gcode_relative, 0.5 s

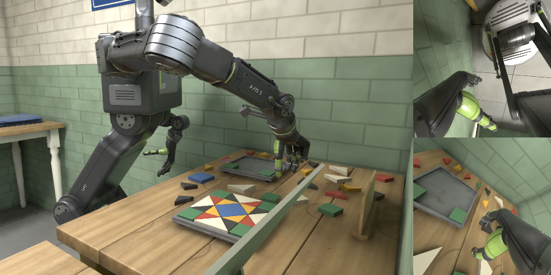R 492 -120 875, 0 0 -100, 44 90 0, 58, tips 15 10 124, 24 83 126, 6 83 125, -10 40 66, -22 39 59. L -62 193 755, -86 -22 -46, -39 -32 87, 96, tips 15 12 123, 21 -106 124, 4 -106 125, -13 -107 122, -28 -104 102. Base. Camera 478 -936 1135, -25 95 -21, 97 26 0

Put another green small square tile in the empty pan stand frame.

T1 G91 G1 X78.6 Y-91.1 Z-6.7 A0.0 B-0.2 C-10.1 S49.4
T1 M100 (thumb) -0.2 -0.8 0.0
T1 M100 (index) 0.0 -0.2 0.0
T1 M100 (middle) 0.0 -1.0 -0.2
T1 M100 (ring) -0.1 0.1 -0.1
T1 M100 (little) 0.8 0.0 -0.1
T2 G91 G1 X0.0 Y-0.5 Z0.1
